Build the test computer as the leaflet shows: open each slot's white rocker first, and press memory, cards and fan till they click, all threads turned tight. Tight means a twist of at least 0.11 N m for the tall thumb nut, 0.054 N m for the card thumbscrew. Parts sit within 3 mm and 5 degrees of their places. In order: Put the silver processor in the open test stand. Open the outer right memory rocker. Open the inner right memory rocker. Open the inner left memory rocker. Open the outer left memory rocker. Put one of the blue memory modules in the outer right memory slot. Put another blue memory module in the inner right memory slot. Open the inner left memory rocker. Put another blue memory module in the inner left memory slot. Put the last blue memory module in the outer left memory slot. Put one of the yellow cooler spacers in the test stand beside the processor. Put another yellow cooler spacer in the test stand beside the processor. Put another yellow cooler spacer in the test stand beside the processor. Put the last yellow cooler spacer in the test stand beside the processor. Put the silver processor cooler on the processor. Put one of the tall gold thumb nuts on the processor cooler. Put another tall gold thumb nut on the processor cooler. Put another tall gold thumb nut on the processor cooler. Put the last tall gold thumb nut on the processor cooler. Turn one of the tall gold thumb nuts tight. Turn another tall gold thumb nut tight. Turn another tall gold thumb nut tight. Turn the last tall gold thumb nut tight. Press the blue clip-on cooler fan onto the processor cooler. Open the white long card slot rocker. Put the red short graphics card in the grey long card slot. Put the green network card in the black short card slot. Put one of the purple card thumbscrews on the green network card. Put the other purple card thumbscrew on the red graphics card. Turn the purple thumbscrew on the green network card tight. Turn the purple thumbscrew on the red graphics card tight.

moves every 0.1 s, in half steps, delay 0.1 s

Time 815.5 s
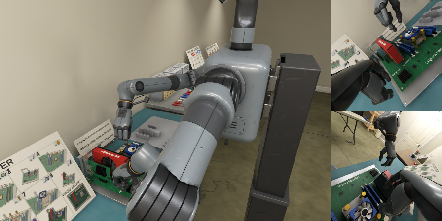C525 R457635468499600505485505401021t517521624i526574625m506544575r487540566e536587533 L462652411500600499582499442019t516471623i525435625m506435625r487459567e496567316

R567516587499476498500t500503500i500495500e562482541 L407458510500512500500
R567514587499476498500i500499500 L424464508501510502500
R569514587499476498500t500507498i499490498m500500499r500500499 L443474506501508502500
R569512587499476498500t500502500i500498500m500499500r500500501 L469486504
R567514587498476496500t500507498i499493498m500500499r500500499
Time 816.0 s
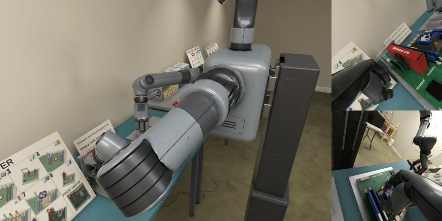C525 R475639492499600504507504400011t517527624i525564625m506544575r487540566e553582544 L439643413500600499575499434020t516471623i525435625m506435625r487459567e486558319

R567514587498476496500t499498501i500503501m500500501r500500501
R568514589499478498500i500503501 L502500499
R568514589499478498500t500497501
R567516587499476498500
R563516583499478498500e537466511
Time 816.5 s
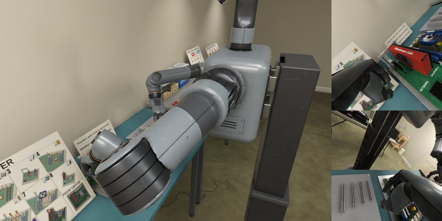C525 R494643515499600502529502404009t516528624i525564625m506544575r487540567e569575550 L438642413500600499575499433020t516471623i525435625m506435625r487459567e486558319

R559518576499480498500
R551520564499482498500
R541522551499484498500
R531522541501488497500
R522524532500490500500
